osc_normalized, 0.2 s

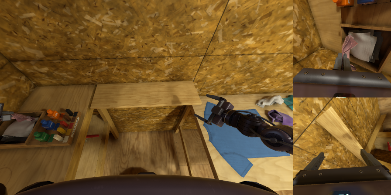R 468 -295 1134, 76 42 -50, -65 51 -56, 110. L 410 667 1149, 55 30 -78, -83 12 -54, 3. Base. Head 0 52. Camera 129 1 1636, 62 0 -78, 0 -100 0

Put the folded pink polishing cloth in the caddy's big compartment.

[0.000, 0.000, 0.000, 0.000, 0.000, 0.000, -1.00, -0.057, 0.013, -0.094, -0.027, -0.011, 0.002, 1.00, 0.000, 0.000, 0.000, 0.000, 0.000]
